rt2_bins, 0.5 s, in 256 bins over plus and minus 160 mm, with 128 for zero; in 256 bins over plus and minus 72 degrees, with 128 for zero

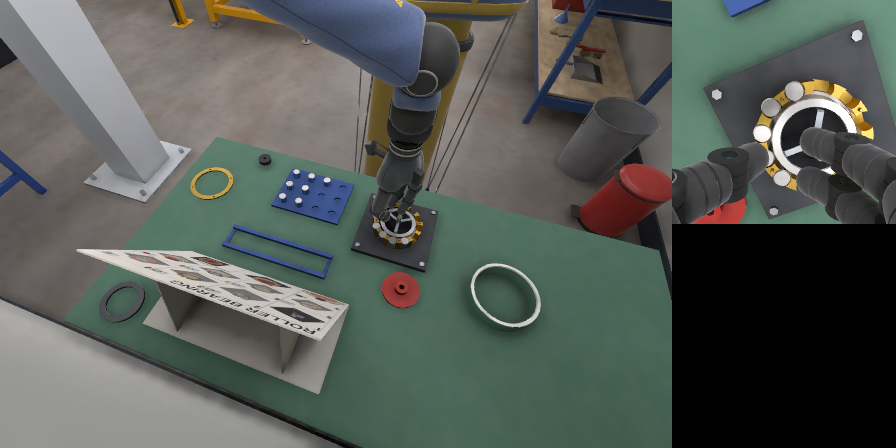R 599 -95 121, 1 1 -100, -78 63 0, 20, tips 0 -22 177, 15 21 178, -15 20 178. Base. Camera 1049 -172 707, -56 -6 -83, -11 99 0

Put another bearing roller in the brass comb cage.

0 70 61 105 128 128 128 221 128 128 128 128 128 128 128 128 128 128 128 128
